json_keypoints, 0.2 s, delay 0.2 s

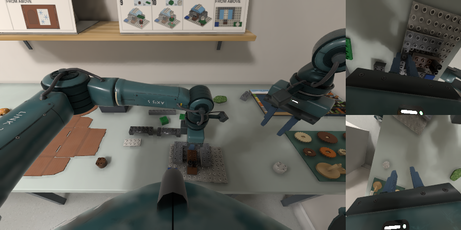R 355 -289 155, 0 0 -100, 78 62 0, 35. L 376 -69 26, 1 0 -100, -100 7 -1, 16. Base. Head 0 46. Camera 109 0 453, 70 0 -72, 0 -100 0
{"right": {"points": [354.9, -289.9, 274.9, 333.2, -306.7, 154.9, 376.3, -272.1, 155.0]}, "left": {"points": [375.4, -69.1, 145.7, 358.1, -67.8, 25.6, 394.0, -70.5, 25.8]}, "base": [0.0, 0.0, 0.000], "head": [0.000, 0.799]}

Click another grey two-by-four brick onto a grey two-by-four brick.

{"right": {"points": [355.5, -290.0, 275.3, 333.7, -306.8, 155.3, 376.9, -272.3, 155.4]}, "left": {"points": [375.4, -69.5, 143.5, 350.8, -66.8, 23.5, 399.9, -70.5, 23.5]}, "base": [-0.1, 0.2, 0.000]}
